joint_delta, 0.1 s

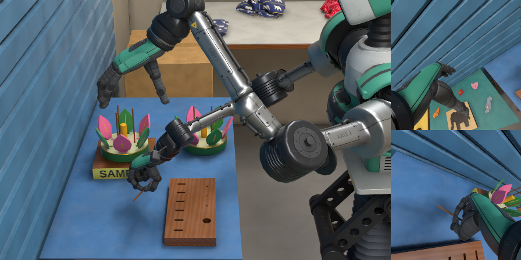R joints 51 20 -63 74 16 -74 76, 597 -94 861, 2 5 -100, 92 -40 0, 0, tips 18 38 106, 20 53 107, 6 45 63, -10 43 56, -22 42 51. L joints 91 41 -44 86 59 -104 30, 556 246 1306, 1 0 -100, -100 0 -1, 96, tips 15 12 123, 21 -106 124, 4 -106 125, -13 -107 122, -28 -104 102. Torso joints 335. Base. Camera 396 1381 1831, 3 -88 -47, -100 -3 -1

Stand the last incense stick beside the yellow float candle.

R481519519563490474597500t500505497i500495498m500500500r500500500l500500500 B500500500
